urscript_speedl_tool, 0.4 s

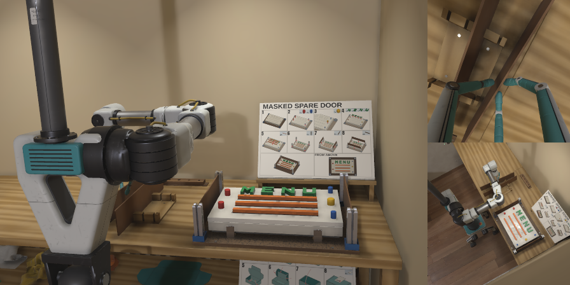R -375 534 1440, 0 100 0, -95 0 31, 22, tips 0 -17 199, 15 9 200, -15 9 199. Base. Camera 609, -2 25 97, 100 6 0

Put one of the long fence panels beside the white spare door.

speedl(in_tool([0.000, 0.000, 0.000, 0.00, 0.00, 0.00]), a=5)
rq_move(240)
set_thumb([0.000, 0.018, 0.001])
set_index([-0.016, -0.011, 0.000])
set_middle([0.014, -0.008, 0.000])
set_base([0.000, 0.000, 0.000])
